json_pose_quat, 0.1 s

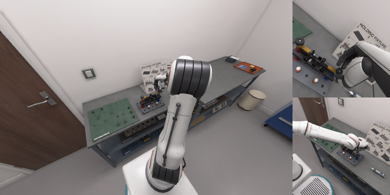R 567 -318 158, -1 -1 -100, 100 8 -1, 30, tips 21 41 177, 34 92 178, 8 92 178, -14 57 94, -30 55 84. Base. Head -28 45. Camera 13 116 745, 63 -34 -70, -47 -88 0
{"arm": {"position": [0.567, -0.318, 0.158], "rotation": [0.001, -0.678, -0.735, 0.005], "gripper": 0.030, "thumb": [0.021, 0.041, 0.177], "index": [0.034, 0.092, 0.178], "middle": [0.008, 0.092, 0.178], "ring": [-0.014, 0.057, 0.094], "little": [-0.030, 0.055, 0.084]}, "base": [0.000, 0.000, 0.000], "head": [-0.493, 0.778]}

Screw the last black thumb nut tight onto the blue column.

{"arm": {"position": [0.567, -0.318, 0.157], "rotation": [0.004, -0.548, -0.837, -0.001], "middle": [0.008, 0.091, 0.178], "little": [-0.030, 0.056, 0.084]}, "head": [-0.492, 0.778]}
